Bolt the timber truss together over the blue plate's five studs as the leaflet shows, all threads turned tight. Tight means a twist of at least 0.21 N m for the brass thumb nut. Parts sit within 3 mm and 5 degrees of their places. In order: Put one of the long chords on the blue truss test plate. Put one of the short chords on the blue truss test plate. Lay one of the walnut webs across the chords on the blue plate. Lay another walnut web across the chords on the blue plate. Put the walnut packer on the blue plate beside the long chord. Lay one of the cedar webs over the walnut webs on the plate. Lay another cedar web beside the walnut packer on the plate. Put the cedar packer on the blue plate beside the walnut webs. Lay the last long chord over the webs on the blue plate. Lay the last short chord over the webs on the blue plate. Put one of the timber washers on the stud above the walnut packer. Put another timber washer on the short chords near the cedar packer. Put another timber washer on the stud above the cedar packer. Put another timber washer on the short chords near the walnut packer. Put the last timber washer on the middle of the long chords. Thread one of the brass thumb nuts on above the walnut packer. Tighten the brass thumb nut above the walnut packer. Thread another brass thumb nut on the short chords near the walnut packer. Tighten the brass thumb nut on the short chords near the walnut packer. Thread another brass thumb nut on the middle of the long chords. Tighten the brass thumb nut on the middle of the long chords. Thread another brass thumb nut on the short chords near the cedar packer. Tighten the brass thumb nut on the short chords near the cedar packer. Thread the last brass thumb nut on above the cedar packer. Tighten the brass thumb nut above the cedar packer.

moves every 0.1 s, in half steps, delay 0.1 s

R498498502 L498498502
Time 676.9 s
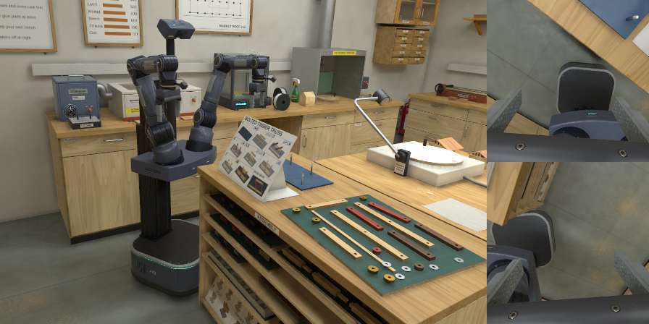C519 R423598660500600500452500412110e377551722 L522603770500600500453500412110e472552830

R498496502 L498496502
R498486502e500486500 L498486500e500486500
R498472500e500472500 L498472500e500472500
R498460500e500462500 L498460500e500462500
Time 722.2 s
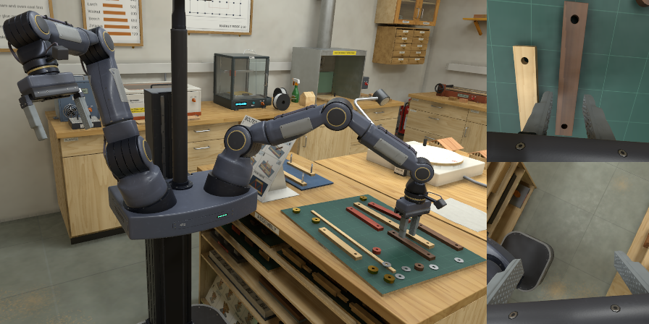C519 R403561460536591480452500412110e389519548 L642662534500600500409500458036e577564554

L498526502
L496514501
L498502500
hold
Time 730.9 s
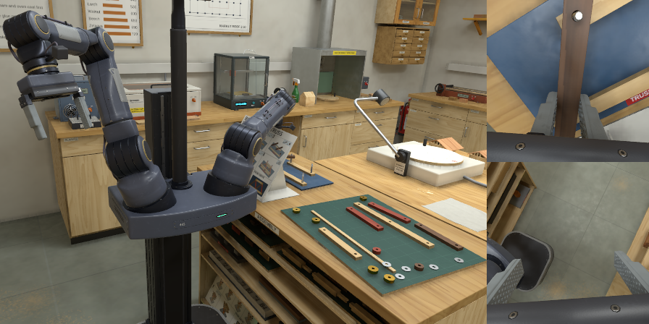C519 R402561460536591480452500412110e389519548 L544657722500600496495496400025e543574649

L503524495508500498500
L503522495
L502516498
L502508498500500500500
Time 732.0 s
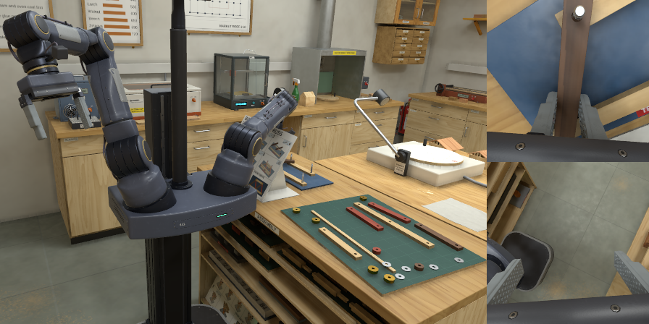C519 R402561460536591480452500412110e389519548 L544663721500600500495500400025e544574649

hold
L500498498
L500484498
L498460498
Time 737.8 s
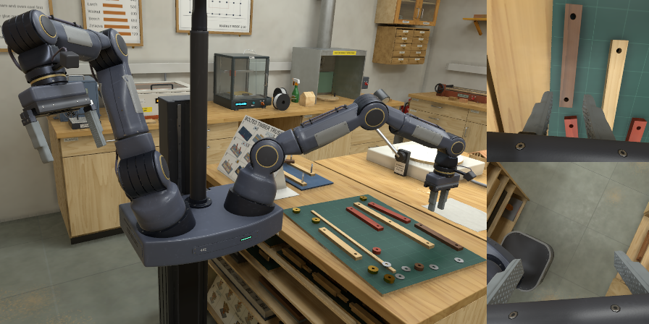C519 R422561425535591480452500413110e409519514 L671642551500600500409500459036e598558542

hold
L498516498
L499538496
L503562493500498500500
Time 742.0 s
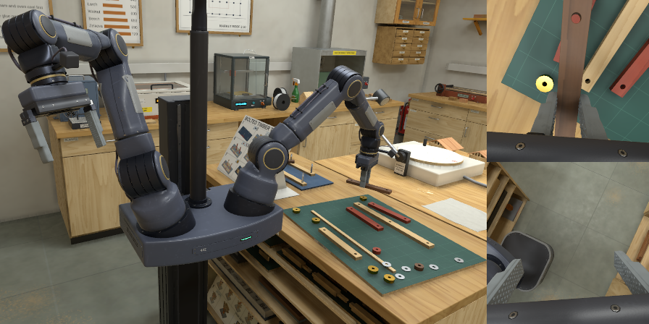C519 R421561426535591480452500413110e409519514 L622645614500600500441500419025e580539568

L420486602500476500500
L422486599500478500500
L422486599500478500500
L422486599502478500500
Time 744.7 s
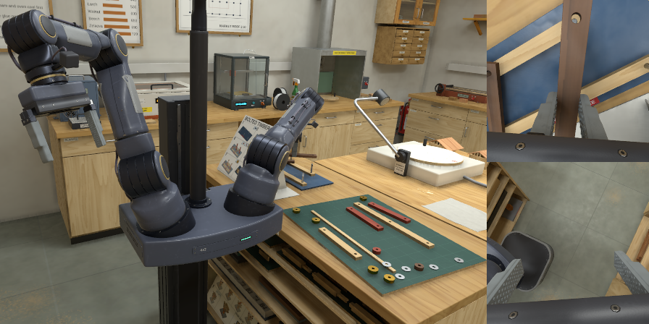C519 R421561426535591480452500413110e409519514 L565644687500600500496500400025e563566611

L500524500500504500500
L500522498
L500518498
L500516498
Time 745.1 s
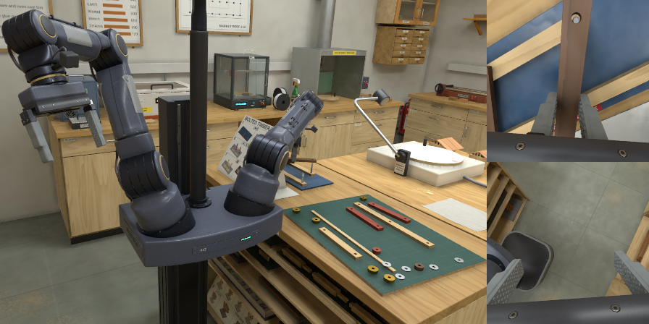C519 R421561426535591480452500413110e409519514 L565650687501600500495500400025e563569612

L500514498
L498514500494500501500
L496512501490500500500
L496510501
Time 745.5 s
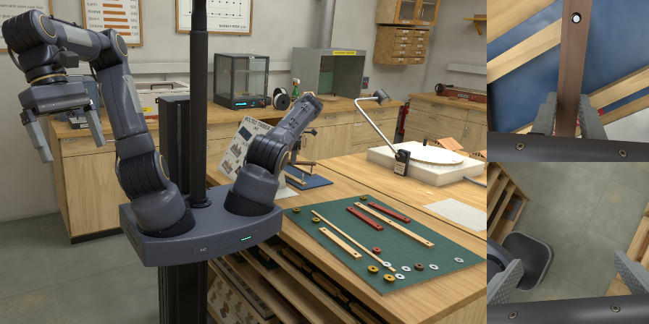C519 R421561426535591480452500413110e409519514 L565653687500600496495496400025e561573615

L498506502
L502504502
L504504501
L504508501
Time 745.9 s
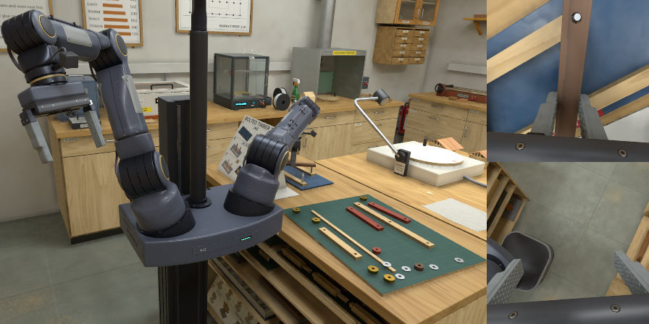C519 R421561426536591480452500413110e409519514 L565654687500600495495495400025e561574615

L502512502
L500510502
hold
hold
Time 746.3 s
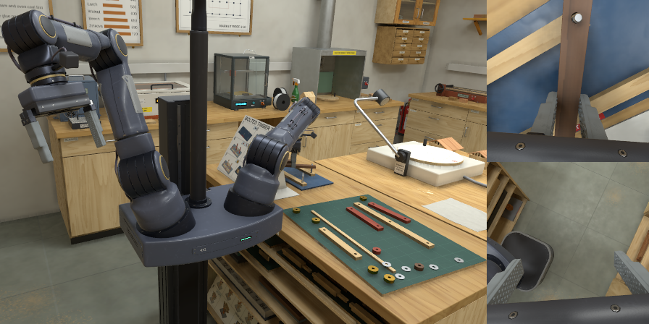C519 R421561426535591480452500413110e409519514 L565656687500600495495495400025e561575616

L498508500506500499500
L500520498510500500500
L500524498508500500500
L500522498
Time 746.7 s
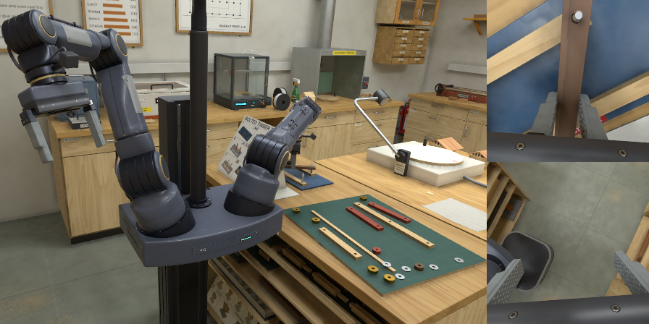C519 R421561426535591480452500413110e409519514 L565659687501600499495499400025e563574614

L500516498
L502510498
hold
L500502498
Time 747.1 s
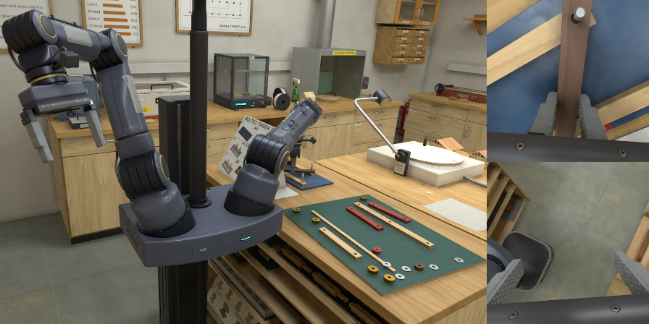C519 R421561426535591480452500413110e409519514 L565662687500600500495500400025e563575614

hold
hold
L500502498500500500511
hold
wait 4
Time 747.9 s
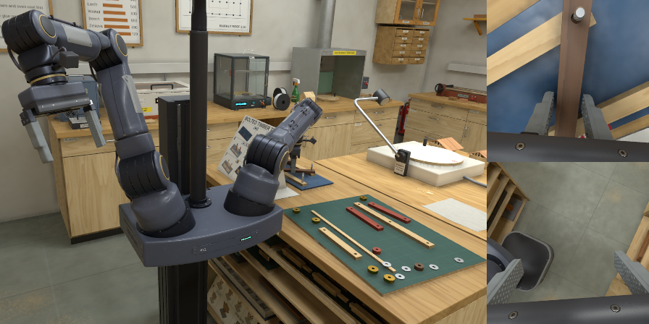C519 R421561426535591480452500413110e409519514 L565663687500600500495500400036e563575614

L500484498
L500460498
L504432489
L511410471
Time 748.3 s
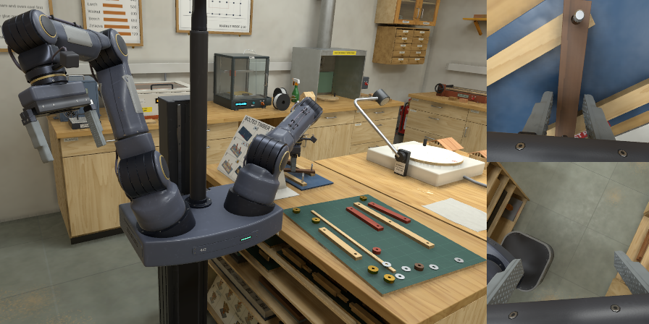C519 R421561426535591480452500413110e409519514 L565658687500600500495500400036e564571613

L527418444500504500500
L547456411500506500500e545426428
L558486391500508500500
L562496382500508500500
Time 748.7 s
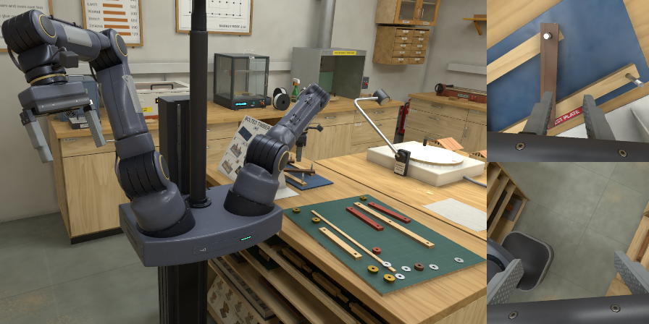C519 R421561426535591480451500413110e409519514 L573645673501600500492500400036e571554598

L560496382500508500500
L560498382498510500500
L558498384498508500500
L560498384500508500500
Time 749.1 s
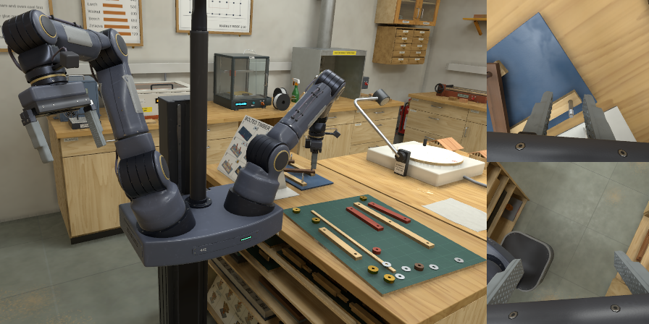C519 R421561426535591480452500413110e409519514 L586644648501600500485500401036e575542581

L559498386500508500500
L560498384498508500500
L557498387498508502500
L558498382500508500500
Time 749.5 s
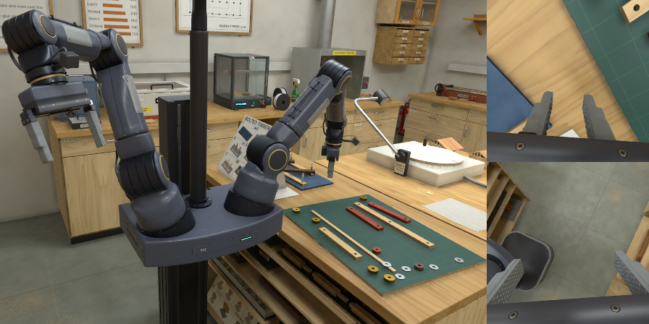C519 R421561426535591480452500413110e409519514 L599644623501600500480500402036e574534568

L554498385500508500500
L552498382498508500500
L546498383498508500500
L543498377500508500500
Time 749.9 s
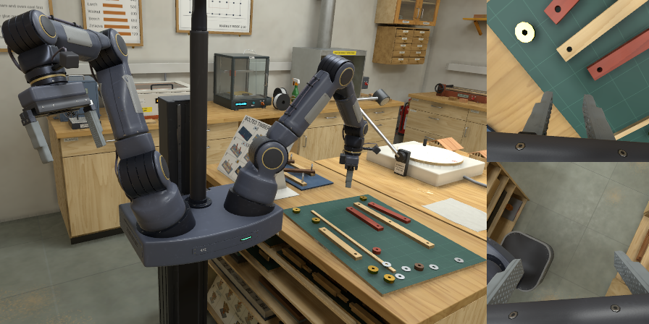C519 R421561426535591480452500413110e409519514 L611644598500600500474500404036e572529558

L536498376500508500500
L531498378500508500500
L530498376500508500500e502496457
L531500378498508500500e505500454
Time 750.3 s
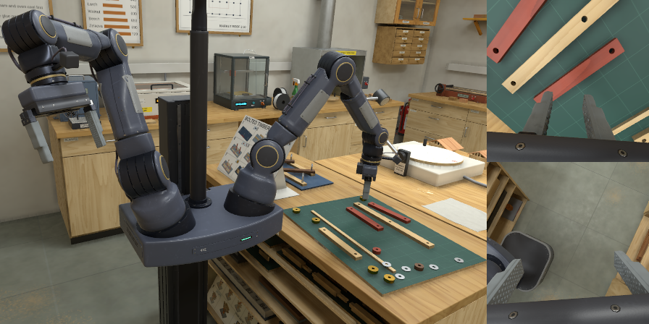C519 R421561426535591480452500413110e409519514 L620644571500600500468501405036e571527550

L532500373498508500500
L530498374500508500500
L530498376500508498500
L529498378500508500500
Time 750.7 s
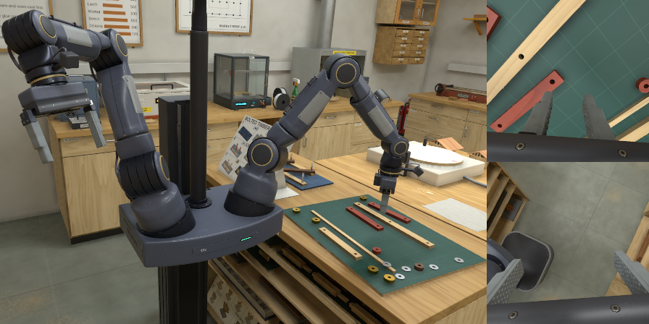C519 R421561425535591480452500413110e409519514 L627644543500600500462500408036e573529539

L528498376498508500500
L530500374498508500500
L529500380500508500500
L528498384500508500500
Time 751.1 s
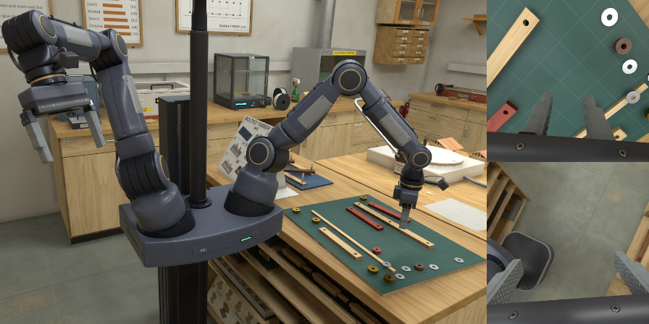C519 R421561425535591480452500413110e409519514 L633644517500600500457500410036e577534527

L523498403498506498500
L516498429498504498500
L509498462
L503498485
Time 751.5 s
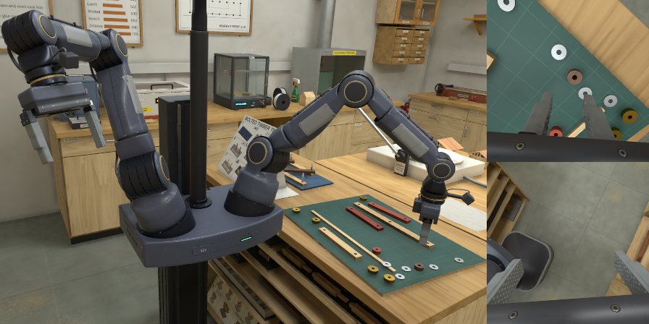C519 R421561425535591480452500413110e409519514 L638644498500600500453500412036e579538519

hold
hold
hold
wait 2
L497498507
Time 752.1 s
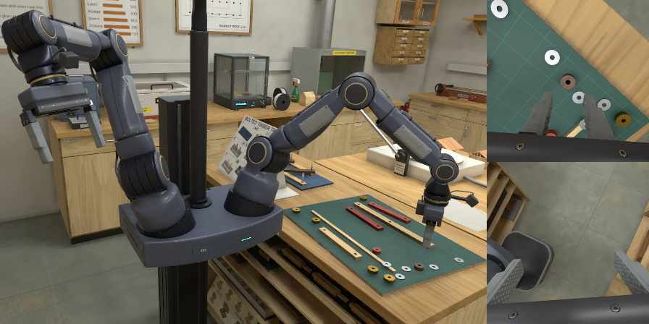C519 R421561425535591480452500413110e409519514 L639644497500600500453500412036e579538519

hold
hold
hold
L496516501
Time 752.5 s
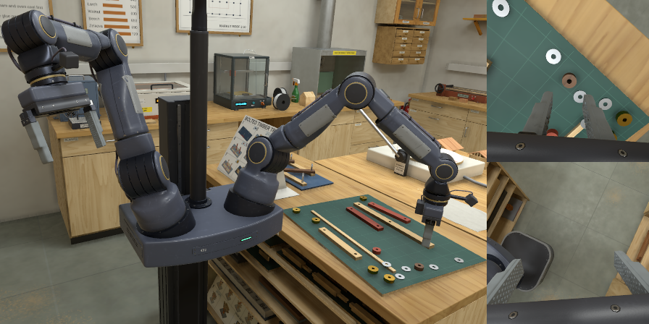C519 R421561425535591480452500413110e409519514 L638644498500600500453500412036e579538519

L496538501
L494560501502502500500
L494570501
L494566501
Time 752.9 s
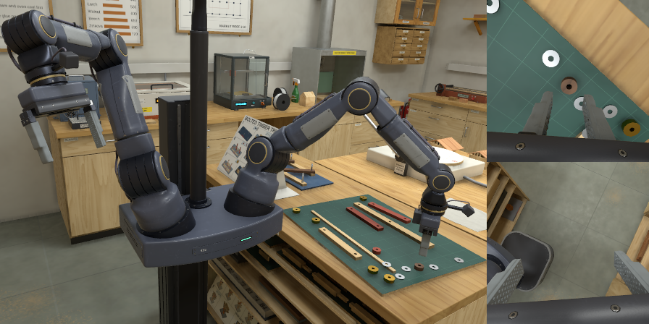C519 R421561425535591480452500413110e409519514 L638655497500600501452501412036e583544516

L496554501498500500500
L498538500
L498526502500500500500
L498512500
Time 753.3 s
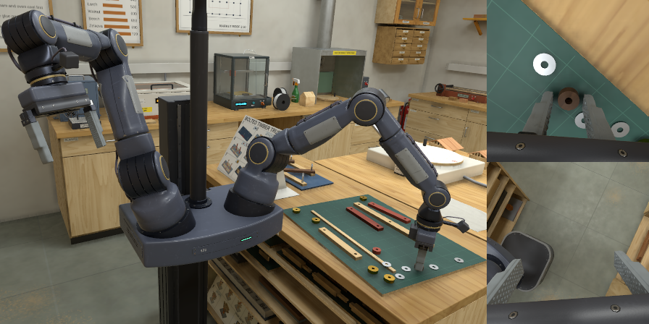C519 R421561425535591480452500413110e409519514 L637665497500600500452500412036e586549514

L498502500
hold
hold
L498498502500500500477
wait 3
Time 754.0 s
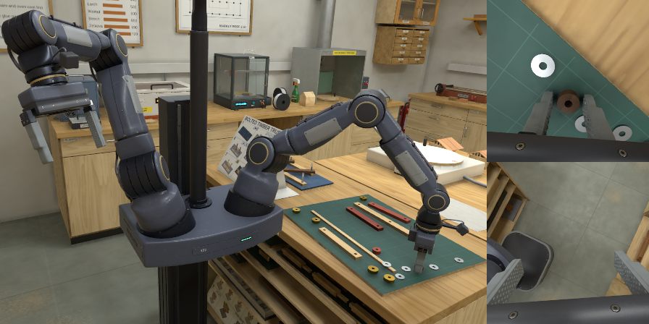C519 R421561425535591480452500413110e409519514 L637666497500600500452500412035e586550514

hold
hold
L500486500
L500464500
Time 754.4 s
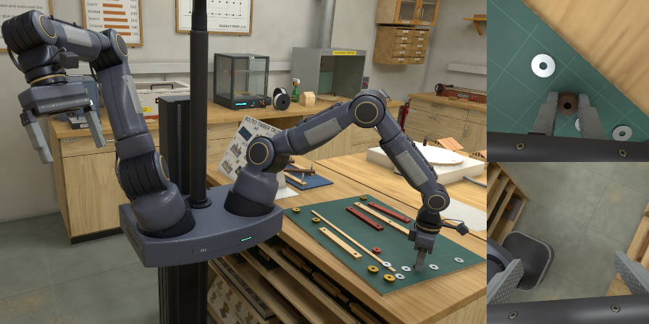C519 R421561425535591480452500413110e409519514 L637665497500600500452500412023e586549514

L493442516
L482432544
L474440575
L467460598
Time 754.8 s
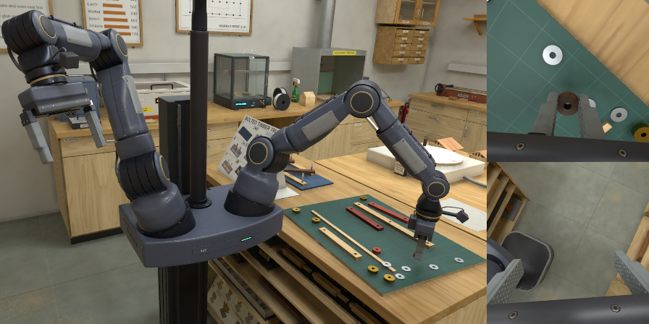C519 R421561425535591480452500413110e409519514 L635653503500600500452500412023e580539522

L462474614
L460478616
L460478616
L460478614
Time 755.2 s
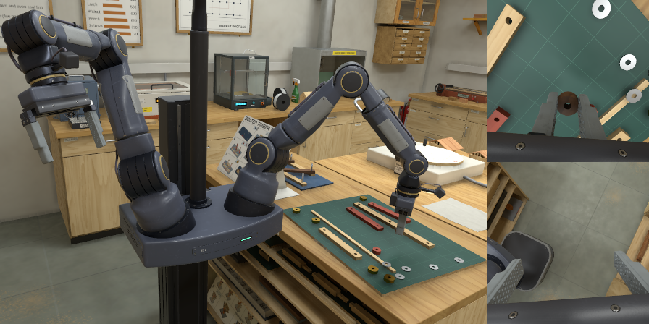C519 R421561425535591480452500413110e409519514 L627648527500600500452500412023e574530536

L460478616
L462478614
L460478616
L461480612
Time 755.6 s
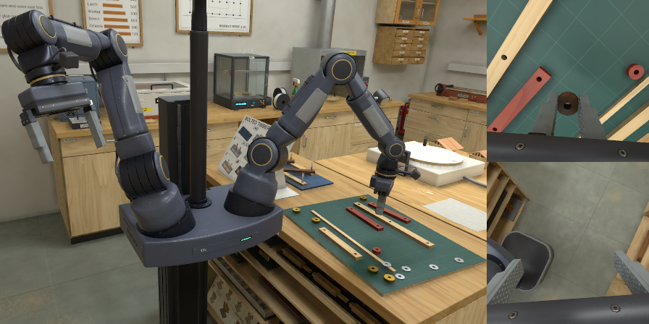C519 R421561426535591480452500413110e409519514 L619643552500600500452500412023e567524549

L462480614
L462478616
L461478612
L462478614
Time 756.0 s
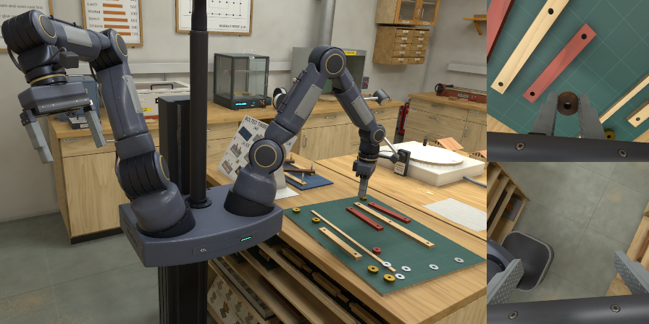C519 R421561426535591480452500413110e409519514 L610639577500600500452500412023e562522555

L461478612
L466480605
L470484586
L479490559
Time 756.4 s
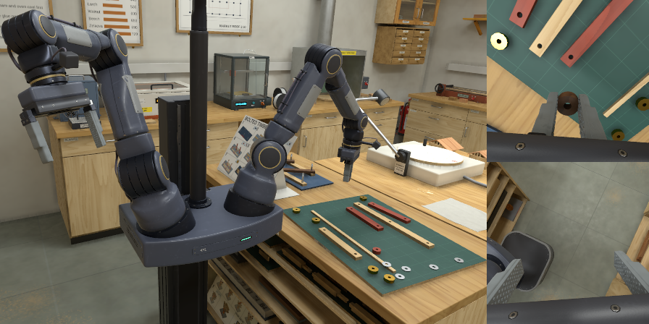C519 R421561426535591480452500413110e409519514 L602634600500600500452500412023e562523559

L489494535
hold
L498498502
hold
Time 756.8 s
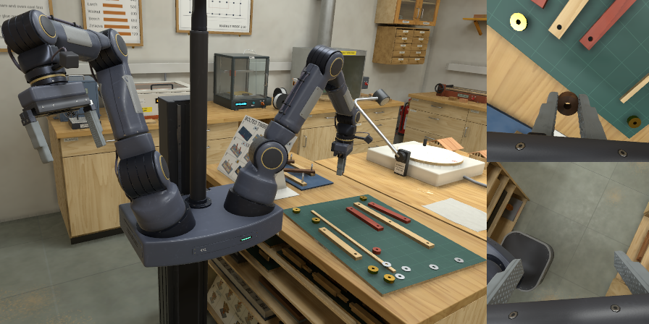C519 R421561426535591480452500413110e409519514 L600633607500600500452500412023e563524560

hold
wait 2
L501500496
hold
hold
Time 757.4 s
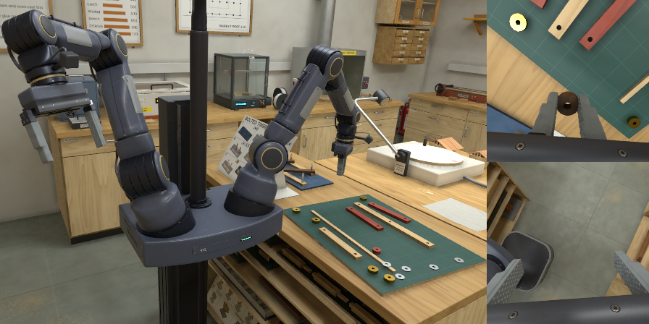C519 R421561426535591480452500413110e409519514 L600633606500600500452500412023e563524560

hold
B497500500
B487500500
B474500500
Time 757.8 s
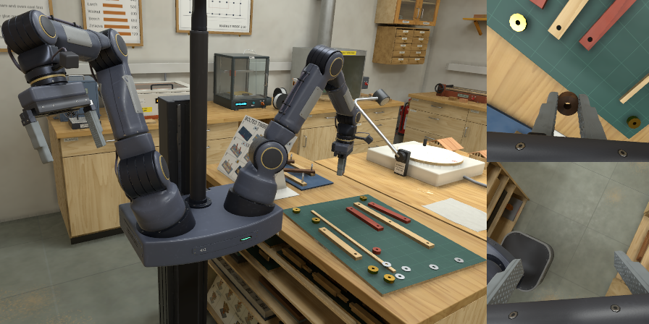C519 R421561427535592481452500413110e408519516 L600633607499600501452500412023e562524562

B460500500
B450500500
B443500500
B439500500
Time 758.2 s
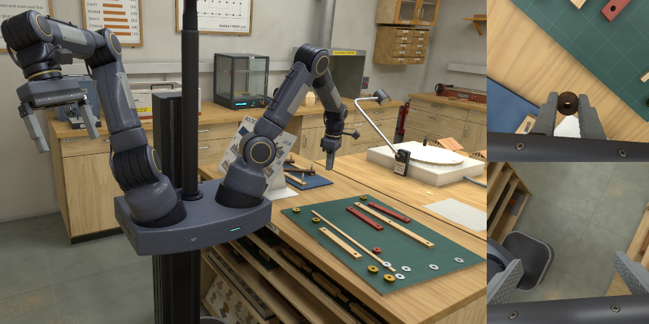C519 R410561445535591480451500413110e397519533 L589633625500600500452500412023e552524579

B438501500
B443501500
B450500500
B460500500
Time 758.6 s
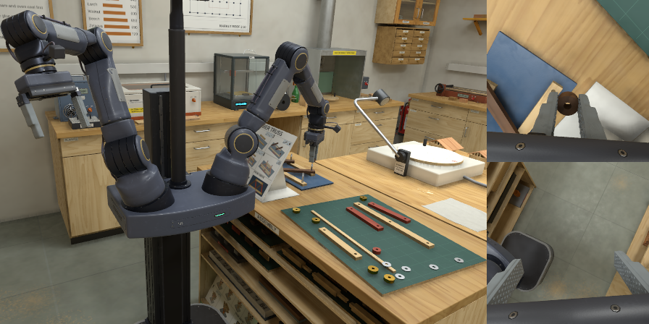C519 R397561467536591480452500413110e385519554 L576633647500600500452500412023e539524600

B472500500
B488500500
hold
hold
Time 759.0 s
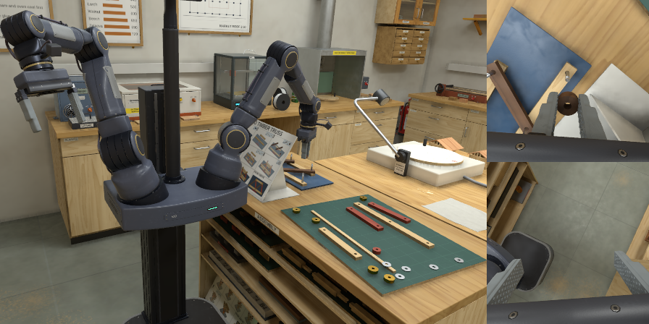C519 R394561472536591480452500413110e381519560 L573633653500600500452500412023e535524606

hold
hold
hold
hold
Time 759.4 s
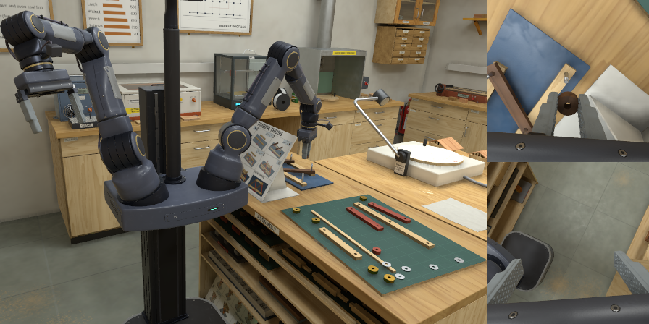C519 R394561472535591480452500413110e381519560 L573633653500600500452500412023e535524606

hold
L498512500
L496526503
L496530503
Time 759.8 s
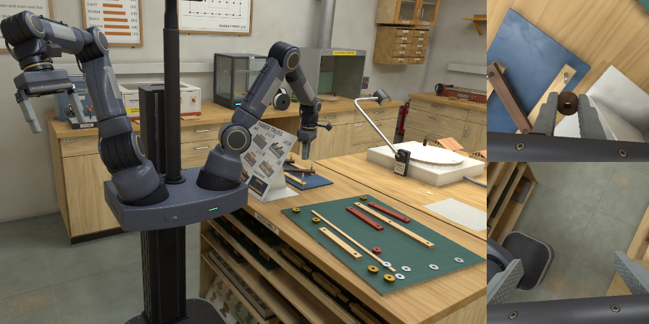C519 R394561472535591480452500413110e381519560 L572636653500600500452500412023e537525607

L498524502
L498514502
L498504500
hold
